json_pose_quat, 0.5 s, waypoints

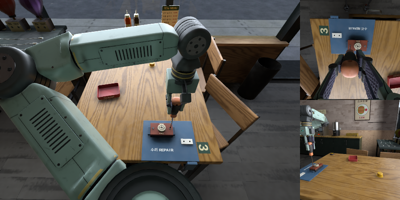R 535 -90 203, 0 0 -100, -1 100 0, 31. Base. Head 0 50. Camera 233 0 597, 64 0 -77, 0 -100 0
{"arm": {"position": [0.535, -0.090, 0.203], "rotation": [0.002, 0.003, -1.000, 0.002], "gripper": 0.031}, "base": [0.000, 0.000, 0.000], "head": [0.001, 0.872]}

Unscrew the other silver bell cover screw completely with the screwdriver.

{"arm": {"position": [0.538, -0.091, 0.203], "rotation": [0.000, 0.553, -0.833, 0.000], "gripper": 0.022}}
